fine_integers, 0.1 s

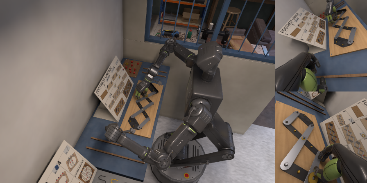R 411 -92 841, 0 0 -100, 68 74 0, 25, tips 21 31 123, 24 72 125, 6 71 125, -10 40 66, -22 39 60. L 490 341 920, 0 0 -100, -38 93 0, 18, tips 17 -24 106, 17 -70 108, 6 -43 74, -10 -40 66, -21 -39 60. Base. Camera 271 936 1950, 12 -69 -71, -98 -21 4
41138,-9228,84062,-11399,-29236,58,2537,2132,3088,12304,2368,7165,12522,590,7084,12503,-1004,3983,6592,-2155,3861,5989,48954,34076,91955,6012,-30786,26,1765,1665,-2412,10631,1681,-7045,10759,636,-4309,7388,-994,-4004,6587,-2116,-3876,5978,0,0,0

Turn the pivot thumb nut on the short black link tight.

40742,-11051,83827,-9860,-29811,11,3261,1200,2327,12368,2373,7107,12524,588,7090,12499,-1009,3976,6590,-2128,3858,5990,49012,33918,91979,6010,-30790,-19,1778,1638,-2326,10602,1668,-7100,10770,637,-4310,7399,-1002,-4042,6541,-2086,-3867,5984,0,0,0
